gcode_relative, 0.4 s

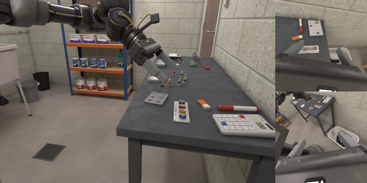R 512 -28 314, -18 81 -56, 98 15 -10, 110. L 351 659 155, 68 42 -60, 52 -85 0, 110. Camera 720 305 298, -77 51 -38, 55 84 1

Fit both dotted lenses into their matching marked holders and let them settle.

M2
